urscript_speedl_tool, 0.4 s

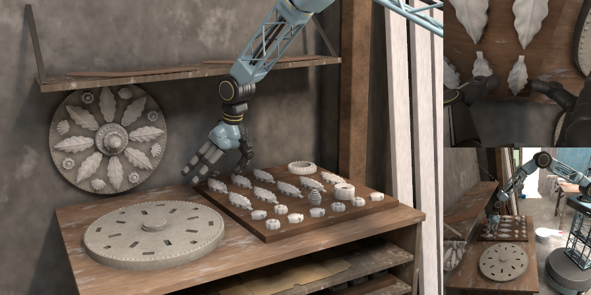R -10 461 1376, -15 97 20, -86 -3 -51, 50, tips 0 -40 165, 30 123 158, 0 34 160, -30 123 158. Base. Camera 541, -1 27 96, 100 5 0

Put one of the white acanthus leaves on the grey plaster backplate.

speedl(in_tool([-0.064, 0.012, 0.073, 0.00, -0.07, 0.10]), a=5)
rq_move(174)
set_thumb([0.000, 0.006, -0.007])
set_index([0.000, 0.000, 0.000])
set_middle([0.000, 0.000, 0.000])
set_ring([0.000, 0.000, 0.000])
set_base([0.000, 0.000, 0.000])
